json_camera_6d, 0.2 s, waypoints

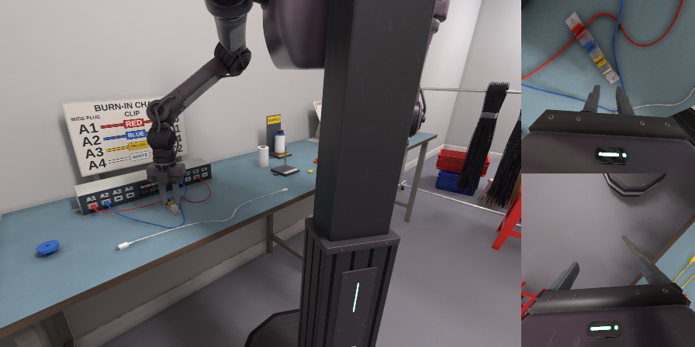R 514 -61 1054, 1 93 37, -97 -8 21, 110. L -299 86 854, 1 93 37, 100 -1 1, 29. Base. Camera 1230, -1 -93 -37
{"right": {"position": [0.514, -0.061, 1.054], "rotation": [-0.229, 0.357, -0.906, -0.974, -0.079, 0.215], "gripper": 0.110}, "left": {"position": [-0.299, 0.086, 0.854], "rotation": [-0.015, -0.368, 0.930, 1.000, -0.010, 0.012], "gripper": 0.029}, "base": [0.000, 0.000, 0.000]}

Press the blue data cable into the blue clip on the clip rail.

{"right": {"position": [0.514, -0.061, 1.054], "rotation": [-0.229, 0.357, -0.906, -0.974, -0.078, 0.215], "gripper": 0.110}, "left": {"position": [-0.278, 0.089, 0.852], "rotation": [-0.228, -0.356, 0.906, 0.974, -0.088, 0.211], "gripper": 0.029}, "base": [0.000, 0.000, 0.000]}
